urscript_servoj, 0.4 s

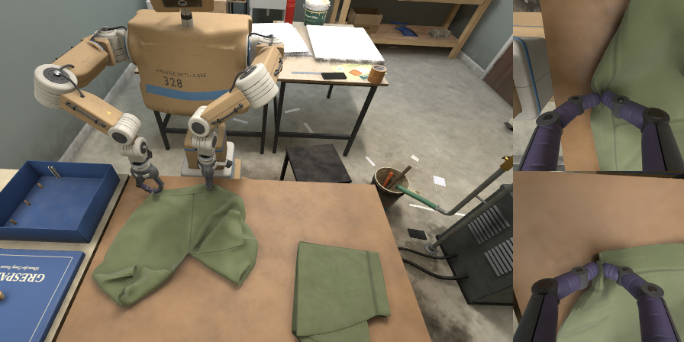R joints 96 11 -123 99 -58 0 86, 359 -147 823, 0 0 -100, 0 100 0, 0, tips 0 -7 143, 0 9 143. L joints 102 -4 -127 100 -51 4 16, 329 72 837, 1 -1 -100, 100 7 0, 0, tips 0 11 143, 0 -5 142. Torso joints 513. Base. Camera 936 232 1630, -66 2 -75, -2 100 4
servoj([1.6777, 0.1923, -2.1453, 1.7216, -1.0046, 0.0029, 1.5030]) # right
rq_move(255) # right
set_thumb([0.000, -0.007, 0.143]) # right
set_index([0.000, 0.009, 0.143]) # right
servoj([1.7817, -0.0696, -2.2132, 1.7387, -0.8846, 0.0766, 0.2738]) # left
rq_move(255) # left
set_thumb([0.000, 0.011, 0.143]) # left
set_index([0.000, -0.005, 0.142]) # left
set_torso([0.513])
set_base([0.000, 0.000, 0.0000])

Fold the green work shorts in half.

servoj([1.7354, 0.2174, -2.1115, 1.7663, -1.0424, 0.0427, 1.5194]) # right
set_thumb([0.000, 0.013, 0.132]) # right
set_index([0.000, -0.022, 0.124]) # right
servoj([1.9062, -0.0081, -2.1188, 1.7703, -0.9179, 0.1898, 0.2620]) # left
set_thumb([0.000, -0.010, 0.132]) # left
set_index([0.000, 0.023, 0.125]) # left
